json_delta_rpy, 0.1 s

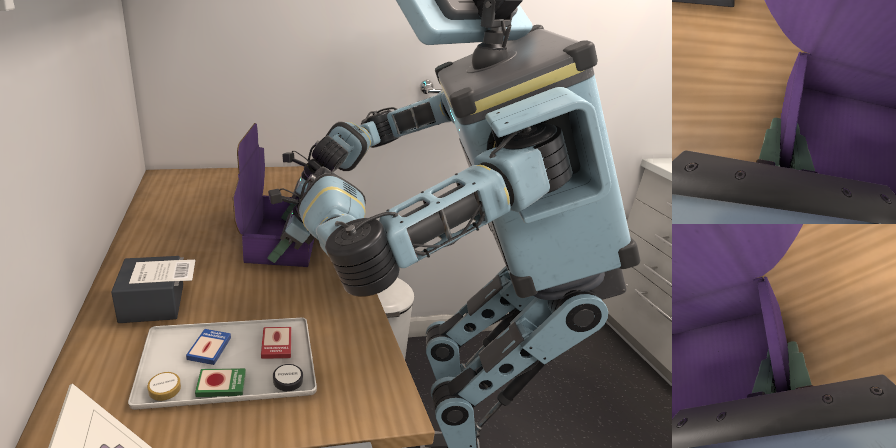R 549 -127 821, 53 2 -85, 2 -100 0, 12. L 538 97 827, 56 0 -83, 1 -100 1, 10. Base. Camera 334 1067 1409, 6 -89 -45, -100 -9 4

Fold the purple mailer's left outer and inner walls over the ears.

{"right": {"position": {"x": -0.3, "y": -0.6, "z": -5.1}, "rotation": {"roll": 0.1, "pitch": -1.0, "yaw": 0.0}}, "left": {"position": {"x": -0.3, "y": 0.2, "z": -1.1}, "rotation": {"roll": 0.2, "pitch": 0.0, "yaw": -0.6}, "grip": 0.12}}
